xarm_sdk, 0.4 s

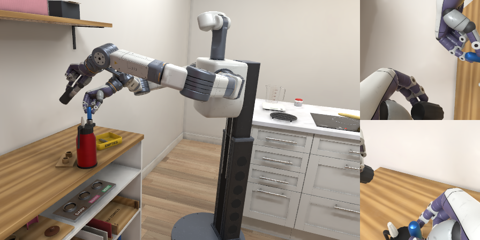R 648 110 231, 23 65 -72, 95 -32 1, 4, tips 15 34 124, 15 62 125, 6 45 62, -10 43 56, -22 42 51. L 705 209 333, 61 -2 -79, -21 96 -18, 27, tips 16 -26 124, 25 -68 125, 6 -68 125, -10 -43 56, -22 -42 51. Base. Camera 567 1256 546, -25 -92 -29, -97 25 6
right.set_servo_cartesian([648.2, 109.6, 231.0, 179.6, -43.8, 71.6])
right.set_gripper_position(39)
right.move_thumb(15.1, 34.2, 124.1)
right.move_index(15.4, 61.9, 124.9)
right.move_middle(6.5, 45.3, 62.5)
right.move_ring(-10.1, 43.3, 55.9)
right.move_little(-22.1, 42.1, 51.1)
left.set_servo_cartesian([704.7, 209.2, 333.1, -167.1, 35.9, -160.3])
left.set_gripper_position(240)
left.move_thumb(15.8, -25.8, 123.9)
left.move_index(24.6, -67.9, 124.9)
left.move_middle(6.2, -68.0, 124.8)
left.move_ring(-10.0, -42.7, 55.6)
left.move_little(-22.0, -42.2, 50.8)
base.move(0.0, 0.0, 0.0)

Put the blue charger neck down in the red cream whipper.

right.set_servo_cartesian([648.3, 109.8, 222.8, 179.6, -43.9, 71.6])
right.set_gripper_position(73)
right.move_thumb(15.1, 30.9, 124.2)
right.move_index(15.3, 65.3, 124.9)
right.move_middle(6.4, 45.3, 62.4)
right.move_ring(-10.2, 43.5, 55.7)
right.move_little(-21.7, 42.1, 51.2)
left.set_servo_cartesian([704.5, 209.2, 333.3, -167.1, 35.9, -160.3])
left.set_gripper_position(112)
left.move_thumb(15.8, -40.8, 119.9)
left.move_index(23.3, -60.1, 122.9)
left.move_middle(5.9, -61.0, 122.3)
left.move_ring(-10.1, -42.5, 55.7)
left.move_little(-21.5, -41.7, 51.2)
base.move(0.2, 0.0, 0.0)
